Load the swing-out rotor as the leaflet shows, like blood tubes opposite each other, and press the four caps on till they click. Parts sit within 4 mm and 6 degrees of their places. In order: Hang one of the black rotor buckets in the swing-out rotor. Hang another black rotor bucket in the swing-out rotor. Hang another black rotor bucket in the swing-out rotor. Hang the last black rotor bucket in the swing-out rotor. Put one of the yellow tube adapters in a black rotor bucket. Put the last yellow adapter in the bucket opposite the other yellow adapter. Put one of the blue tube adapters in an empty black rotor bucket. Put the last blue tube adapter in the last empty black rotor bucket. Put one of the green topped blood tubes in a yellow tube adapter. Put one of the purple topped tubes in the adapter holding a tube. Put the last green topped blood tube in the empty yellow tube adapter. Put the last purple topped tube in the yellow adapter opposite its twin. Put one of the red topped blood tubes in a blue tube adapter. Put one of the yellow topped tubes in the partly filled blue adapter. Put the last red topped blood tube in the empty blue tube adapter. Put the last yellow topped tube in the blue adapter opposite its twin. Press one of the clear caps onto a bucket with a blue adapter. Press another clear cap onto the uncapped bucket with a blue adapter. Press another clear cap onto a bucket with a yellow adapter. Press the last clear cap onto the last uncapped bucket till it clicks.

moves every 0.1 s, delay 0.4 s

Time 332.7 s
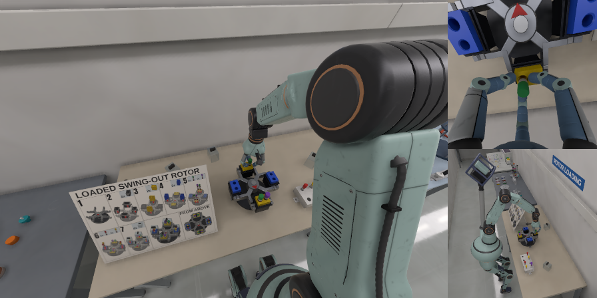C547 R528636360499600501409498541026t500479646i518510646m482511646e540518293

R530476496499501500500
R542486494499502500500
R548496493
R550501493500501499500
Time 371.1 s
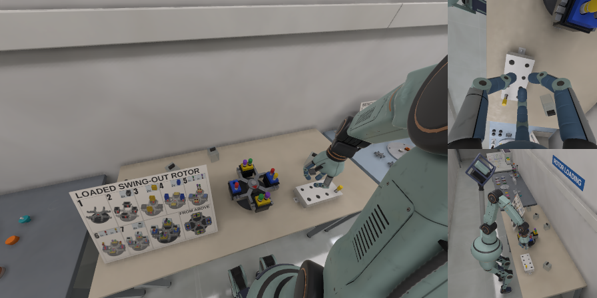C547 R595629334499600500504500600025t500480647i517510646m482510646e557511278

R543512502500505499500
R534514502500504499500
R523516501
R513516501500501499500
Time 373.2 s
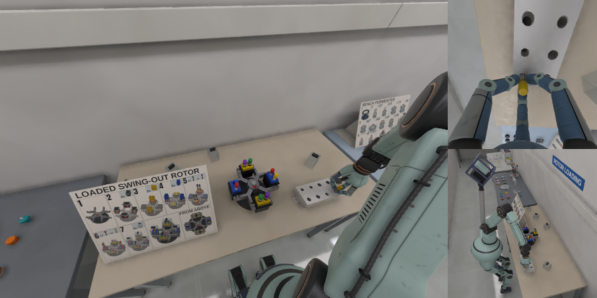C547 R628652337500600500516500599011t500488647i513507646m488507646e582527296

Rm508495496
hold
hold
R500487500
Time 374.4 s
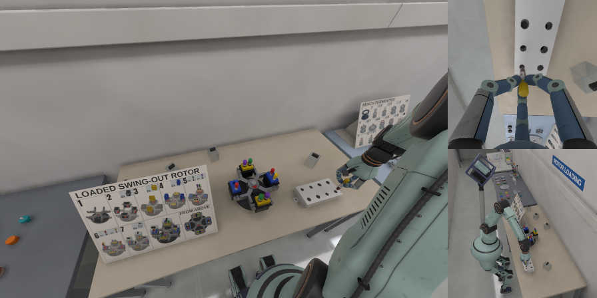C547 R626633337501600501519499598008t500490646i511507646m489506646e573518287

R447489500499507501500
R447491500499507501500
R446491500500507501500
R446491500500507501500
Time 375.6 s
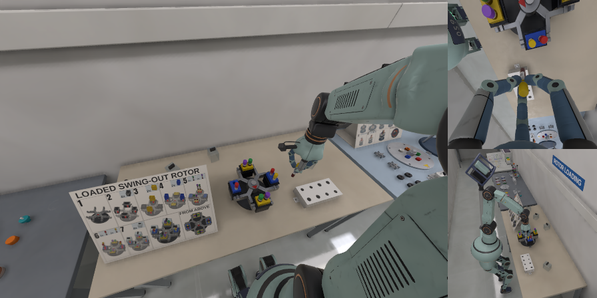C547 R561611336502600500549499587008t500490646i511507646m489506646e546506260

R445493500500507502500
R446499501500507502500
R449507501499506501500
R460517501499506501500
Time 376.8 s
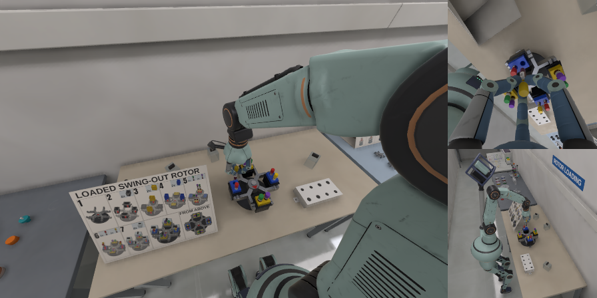C547 R509619335501600499569500572008t500490646i511507646m489507646e541509270

R499506499502500500500
R499511498503500500500
R499511499
R500510500
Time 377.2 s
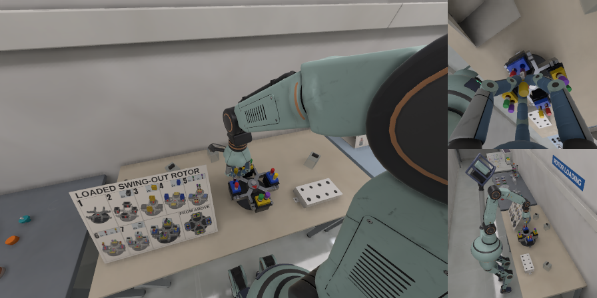C547 R509620335501600499569500572008t500490646i511507646m489507646e541509271

R500511500
R500513500
R500515500
R500517500
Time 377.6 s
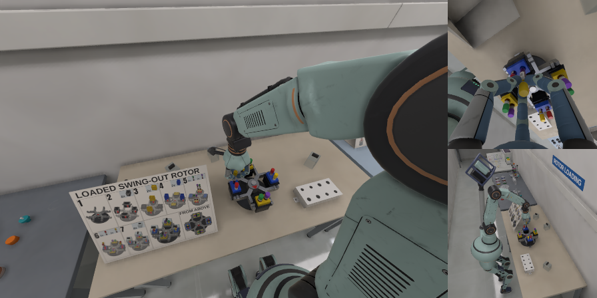C547 R509624335501600502569498572008t500490646i511507646m489507646e540510272

R500516500
R500513500
R500509500
R500505500
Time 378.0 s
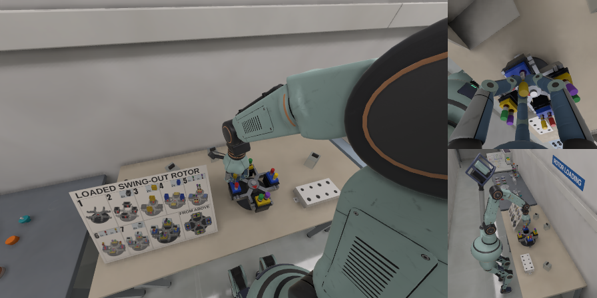C547 R509631335501600502569498572008t500490646i511507646m489507646e538511276

R500502500
hold
hold
Rt500503499i497498499m504498498
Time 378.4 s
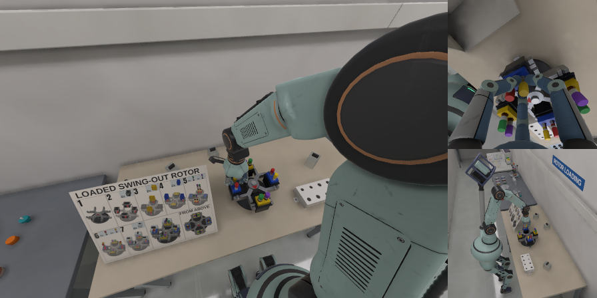C547 R509636335501600502569498572008t500490646i511507646m489507646e537512278

Rt500499500i499500500m501500500
Rt500498500i502501500m498501500
Rt500496500i504502500m496502500
Rt500492500i506503500m494503500
hold
Ri502501500m497501500
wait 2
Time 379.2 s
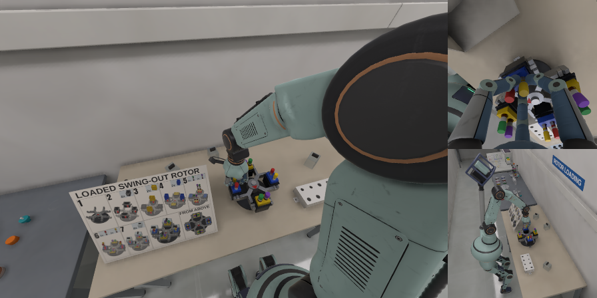C547 R509636335501600502569498572014t500487646i514508646m487508646e537512279

hold
R500488500
R499476503t500493500i506503500m494504500
R494478517500502500500t500481500i516509500m484510500
R488488532500504500500t500479500i519511500m482511500
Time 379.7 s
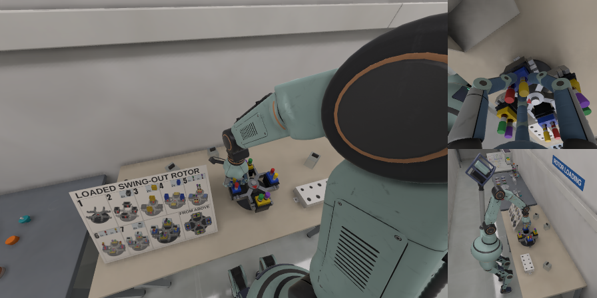C547 R509636335501600502569498572023t500481646i517510646m483510646e537512279

R480499541499507500500
R472507540499508500500t500493500i508505500
R462509531500508500500m497502500
R455509519501508501500
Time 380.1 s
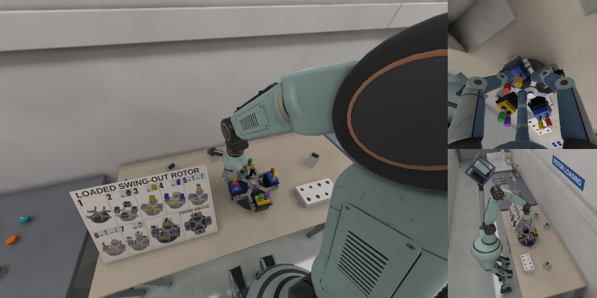C547 R506628342501600502571498570051t500465647i529516646m471517646e536512279

R450508510501509501500
R447507505500509501500
R447507503500508501500
R447507503500508501500
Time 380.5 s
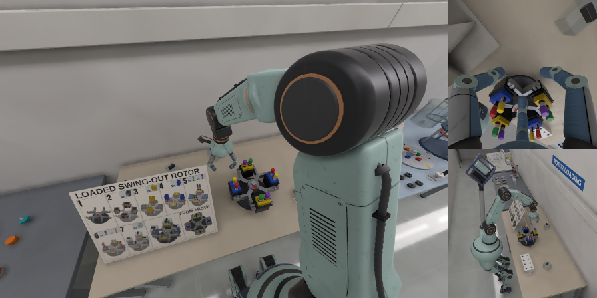C547 R490631356501600501580499560067t500458647i536521646m464521646e527521292

R448507505500508501500
R449507507500508501500
R450507509500508501500
R452507510500508501500
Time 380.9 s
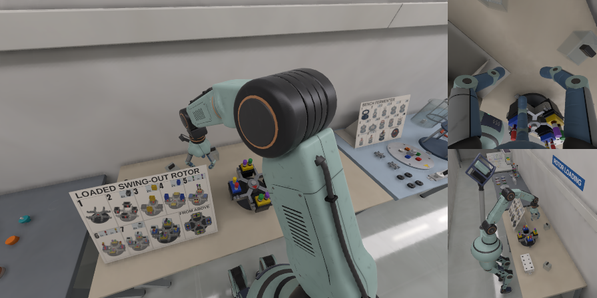C547 R467634357501600500587499549068t500458647i536521646m464521646e515530298

R457508509500507501500
R464509507501504501500
R474511506501502501500
R483512504
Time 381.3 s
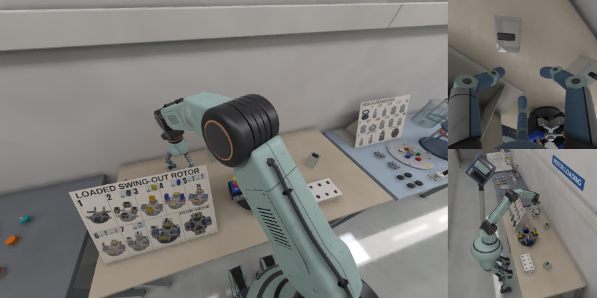C547 R445637361501600499592500538068t500458647i536521646m464521646e502543304

R491510502
R497508501
hold
R501502500
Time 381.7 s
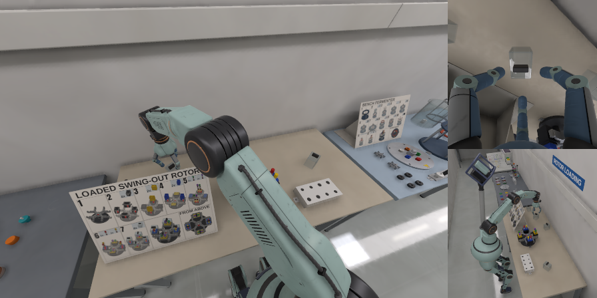C547 R433641363500600500594500534068t500458647i536521646m464521646e494554306

hold
hold
hold
R500503500
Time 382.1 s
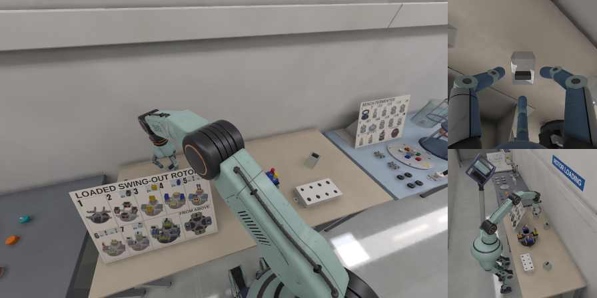C547 R432644363500600500594500534068t500458647i536521646m464521646e493556307

R501509501t500505500i496498500m504497500
R501523501
R500533500t500505500
R500526500t500505500i496498500m504498500
R500513500t500505500i496498500m504498500
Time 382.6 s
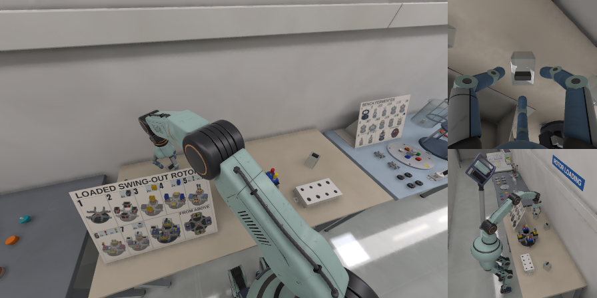C547 R432646363500600500594500534066t500459647i536521646m465521646e493556307

Rt500501500i496498500
Rt500502500i498498500
Rt500506498i494496498m506496498
hold
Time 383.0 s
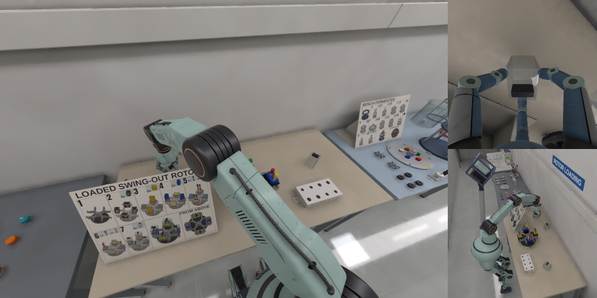C547 R432656364500600500594500534056t500465647i532519646m469518646e492561309

Rt500507498i493495498m507496498
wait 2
R504490499
R510478498
R524471495
R537469492
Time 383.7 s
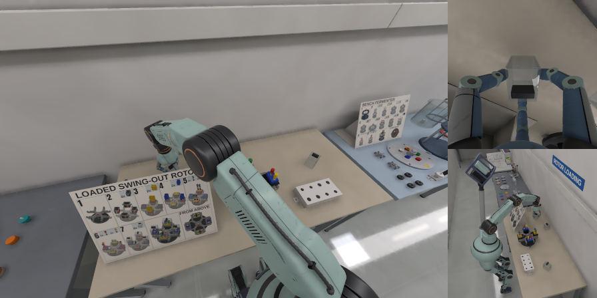C547 R432656363500600500594500534054t500466646i531518646m470517646e492561309

R543470491
R545472491499501499500
R545474491499504499500
R546474490499507499500
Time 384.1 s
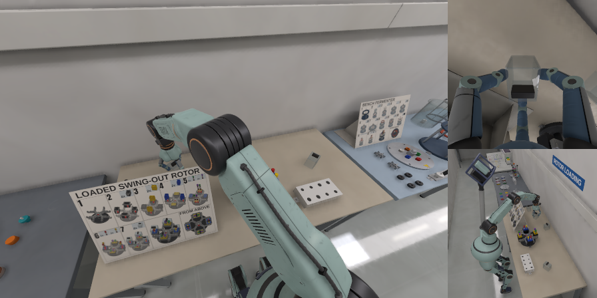C547 R442645361499600500594501534054t500466646i531518646m470517646e500547305

R547473490499510499500
R546473490499514499500
R545473489499516499500
R544472487500516499500
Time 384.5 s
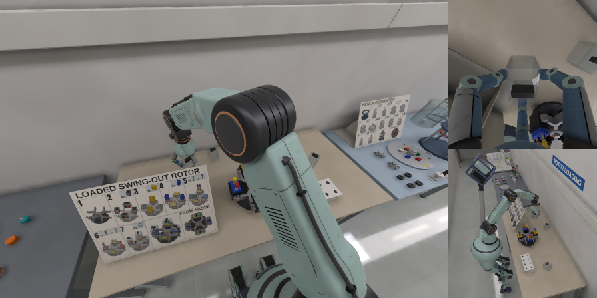C547 R462633358499600500596500529054t500466646i531518646m470517646e513531299

R543472483500516500500
R542475478499516500500
R539481472499515499500
R537487469499515499500
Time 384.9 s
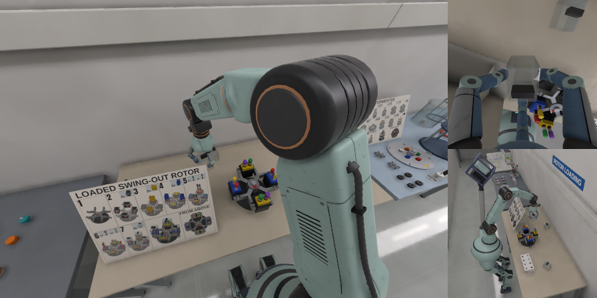C547 R482621353500600500600500508054t500466646i531518646m470517646e526519289

R533491470499513499500
R528495473499509499500
R522502479499505499500
R515506486
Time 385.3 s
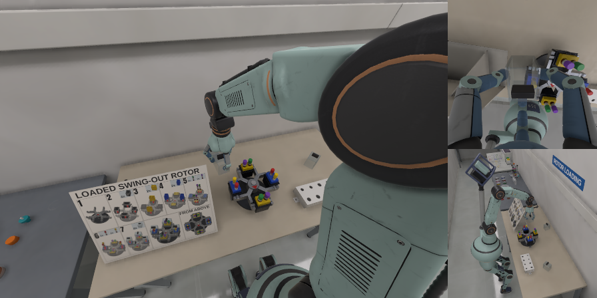C547 R500613342499600500599501484054t500466646i531518646m470517646e538510274

R508507493
R503507498
hold
R500502500
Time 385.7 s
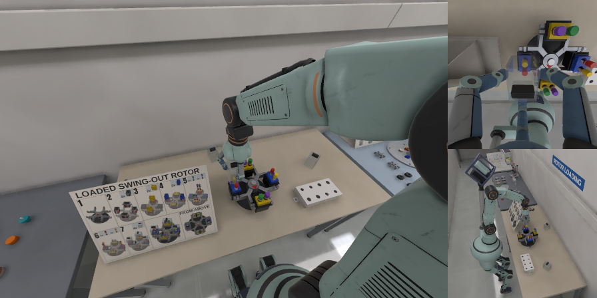C547 R509613332500600499597500476054t500466646i531518646m470517646e543507265

hold
hold
hold
R500502499
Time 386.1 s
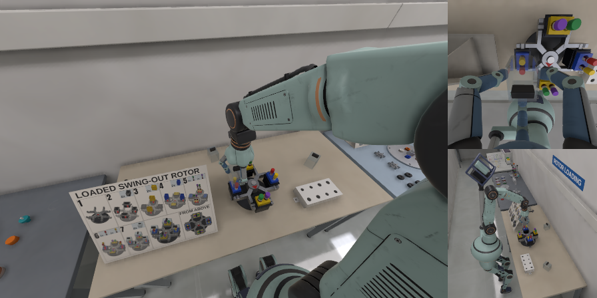C547 R510615332500600499597500476054t500466646i531518646m470517646e543508265

R499506499501499500500
R500512500501499501500
R501518501499500502500
R502520503496500503500
R503520504495500505500i493494499m505496499
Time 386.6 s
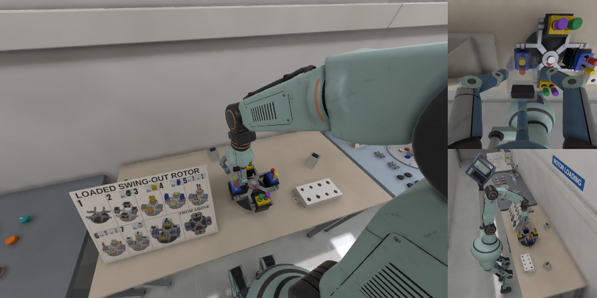C547 R510616331500600500597500476054t500466646i531518646m470517646e543508265

R504516505495500505500
R504513504495500505500
R502510503
R500507500
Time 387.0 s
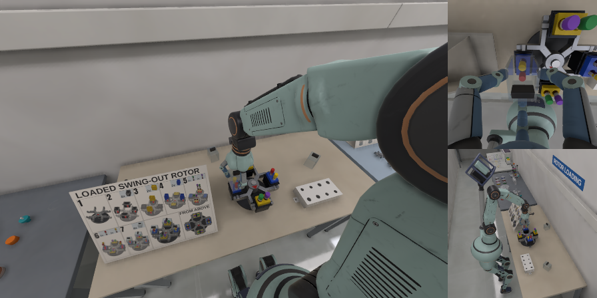C547 R511625332495600495597504477054t500466646i531518646m470517646e541509271

R499504497
R498502496
R497501496503500497500
R496502496506500495500
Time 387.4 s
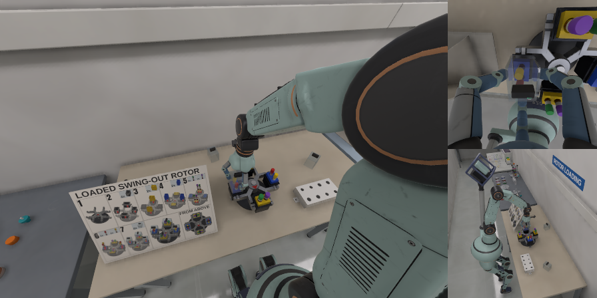C547 R512629333491599490597507476054t500466646i531518647m470517646e540511276

R497503496506500494500
R498503497505500495500
R498503499503500497500
R499502500
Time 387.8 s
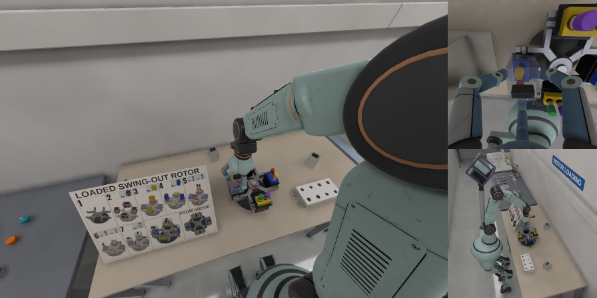C547 R511630332495600495597504477054t500466646i531518647m470517646e540510275

R500503500
R500504500
R500504500
R500502500
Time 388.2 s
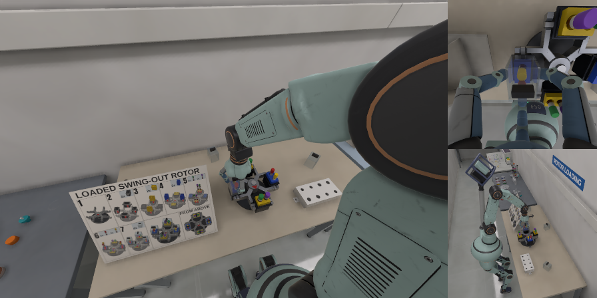C547 R510632331500600500597500477054t500466646i531518647m470517646e539510274

R500498500
R500495500
R500494500
hold
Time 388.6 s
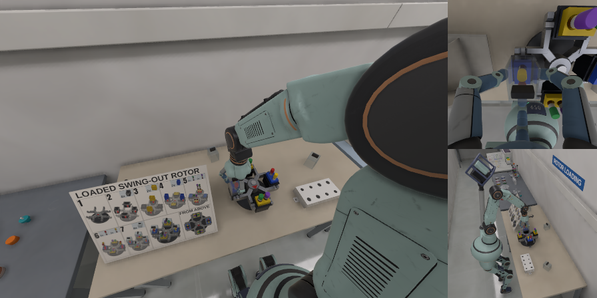C547 R510632331500600500597500477054t500466646i531518647m470517646e539510274

hold
hold
R500498501
hold
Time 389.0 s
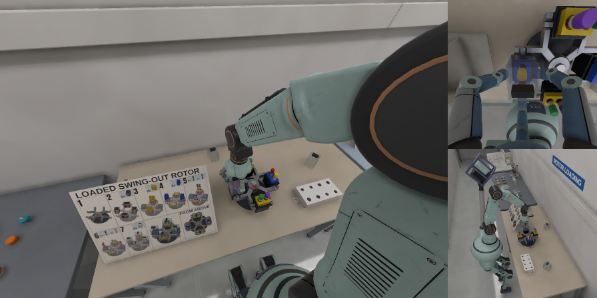C547 R510631331500600500597500477054t500466646i531518647m470517646e539510273

R500499500
R500501500501500500500t500505499i495495498m504497499
Rt500502500i498498500m501499500
Rt500499500i501501500m499501500
Rt500497500i503502500m497502500
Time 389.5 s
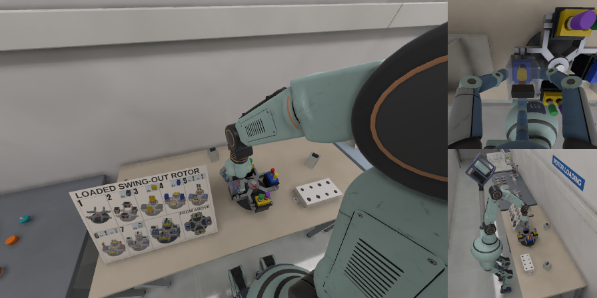C547 R510630331500600500597500477054t500466646i531518647m470517646e539510273

Rt500495500i504503500m496503500
Rt500495500i504502500m496503500
Rm497502500
hold
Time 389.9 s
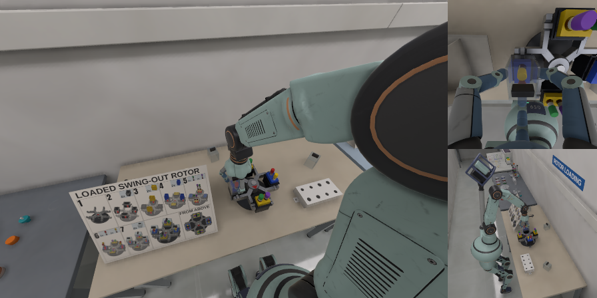C547 R510631332500600501597500477057t500464647i532519647m469518647e539510273

hold
Ri500500499
hold
hold
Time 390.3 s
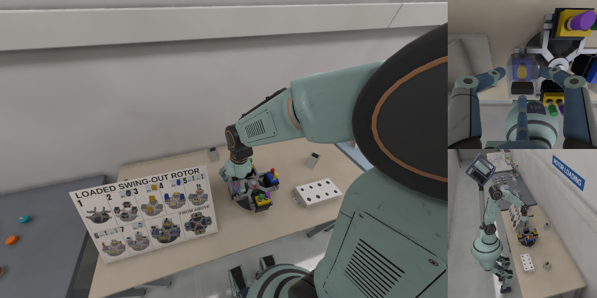C547 R510631332500600501597500477066t500459647i536521647m465520647e540510273

R500487500
R502474501500501500500t500499500i501500500m499500500
R516473506500505500500
R531477514499509500500
R542487520499511500500
R547498522500512500500
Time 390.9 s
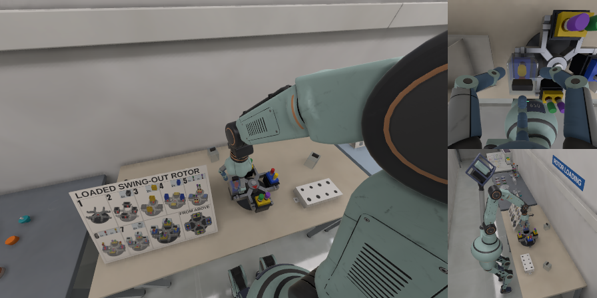C547 R511625332500600501597500476066t500459647i536521646m465520647e541509270

R550504522500513499500
R550506522500512499500
R549506523500512499500
R551506523500512499500
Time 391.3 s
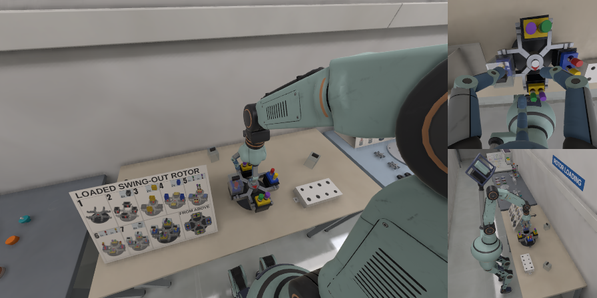C547 R527619340499600500592501461067t500458647i536521646m464520647e544508268

R550506523500512499500
R549506523500512499500
R549506522501512499500
R550507522501512499500
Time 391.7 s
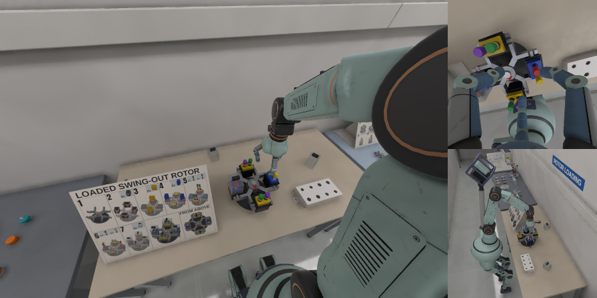C547 R549621350499600500583501445067t500458647i536521646m464520647e547511277

R550507522500512499500
R549506523500512499500
R549506523500513499500
R550507523500513499500
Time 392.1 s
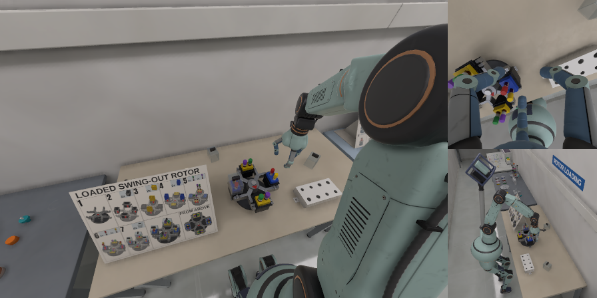C547 R570623360499600500572501431067t500458647i536521646m464520647e553515288

R548507523500512499500
R549508523501512499500
R547511522501512499500
R543516520500511499500
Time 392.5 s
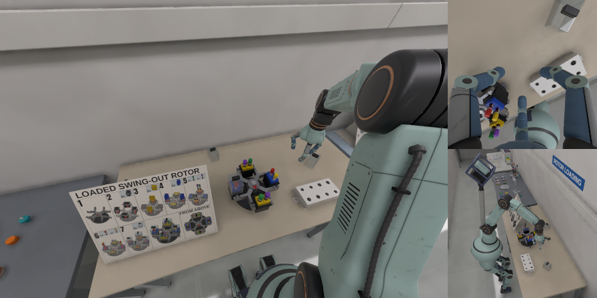C547 R592626370499600500558500418067t500458647i536521646m464520647e562523299

R536522516500510499500
R526526512501509499500
R515526507501506499500
R507523503501503500500
